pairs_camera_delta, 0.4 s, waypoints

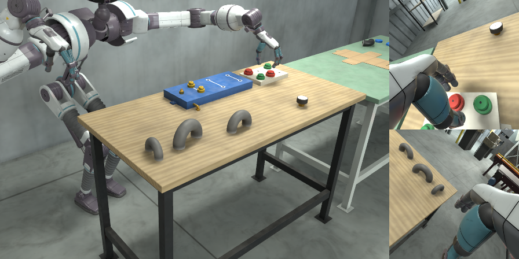R -486 -210 1422, -2 88 48, 84 28 -47, 119, tips 21 -14 152, 30 130 154, 6 130 155. L 392 -360 2111, -4 87 48, -94 -21 29, 60, tips 21 -18 153, 34 -98 155, 9 -99 155. Base. Camera 1640, 2 -88 -48

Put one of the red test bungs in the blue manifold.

R: position x=+0 y=+0 z=+0 | L: position x=+29 y=-1 z=+20 rotation rx=+0.2 ry=-1.6 rz=-1.4 grip=+1 thumb thumb_x=+0 thumb_y=+0 thumb_z=+0 index index_x=+0 index_y=+0 index_z=+0 middle middle_x=+0 middle_y=+0 middle_z=+0 | base forward=+0 left=+0 turn_left=+0.0
